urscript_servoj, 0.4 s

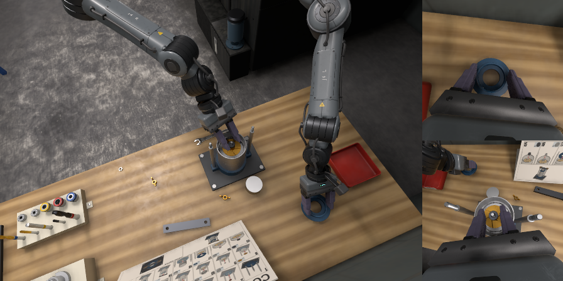R joints 94 -3 -110 72 -38 -10 -60, 604 186 189, 45 46 -77, 72 -70 0, 33. L joints 78 34 -121 42 -25 -7 -49, 741 484 34, 60 23 -77, 36 -93 0, 67. Torso joints 453. Base. Camera 892 205 821, -41 -11 -90, -12 99 -7
servoj([1.6475, -0.0520, -1.9119, 1.2506, -0.6616, -0.1771, -1.0495]) # right
rq_move(166) # right
servoj([1.3603, 0.6004, -2.1057, 0.7394, -0.4370, -0.1193, -0.8545]) # left
rq_move(73) # left
set_torso([0.453])
set_base([0.000, 0.000, 0.0000])

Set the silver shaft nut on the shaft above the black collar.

servoj([1.6893, 0.1003, -1.8965, 1.4703, -0.6812, -0.2343, -1.0201]) # right
servoj([1.4678, 0.7138, -2.1080, 1.0044, -0.4661, -0.2103, -0.8796]) # left
rq_move(99) # left
set_base([0.000, 0.000, 0.0001])
